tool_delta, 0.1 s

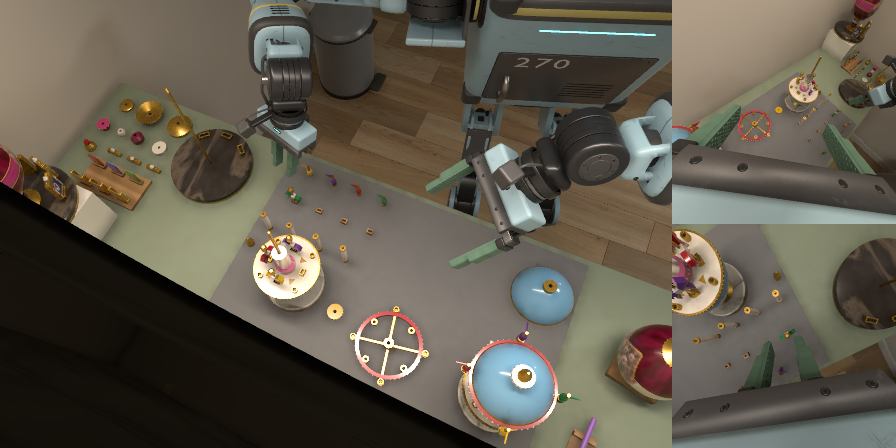R -186 883 534, -20 95 -22, -73 0 68, 28. L 94 684 304, -75 64 -16, -20 1 98, 110. Base. Camera 1051, -9 91 41, 100 9 0

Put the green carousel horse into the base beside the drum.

R486500544500504499500 L500500500 B500500500
